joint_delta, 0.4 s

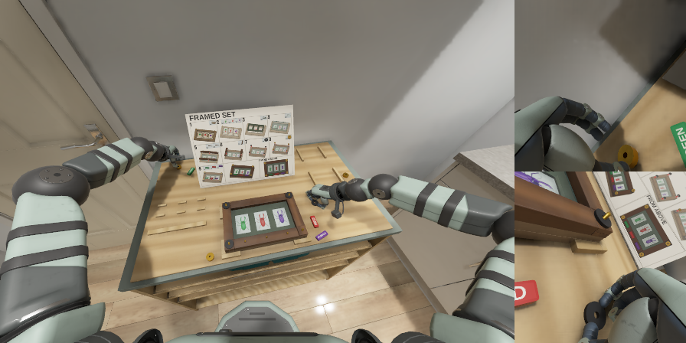R joints 104 59 57 105 31 1 -87, 510 -231 856, 0 0 -100, 75 66 0, 13, tips 14 21 90, 14 57 91, 5 37 60, -8 34 53. L joints 106 36 44 60 29 1 -45, 700 367 906, 12 2 -99, -97 -19 -13, 36, tips 13 -14 105, 20 -62 105, 5 -62 105, -9 -34 55. Torso joints 717. Base. Head 0 47. Camera 136 0 1450, 68 0 -74, 0 -100 0

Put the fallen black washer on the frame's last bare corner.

R533509502527529487505487t500503499i500496499m500500495r500500498 L499503500503494506500498t500497500i500501500m500501500r501500500 B500500500
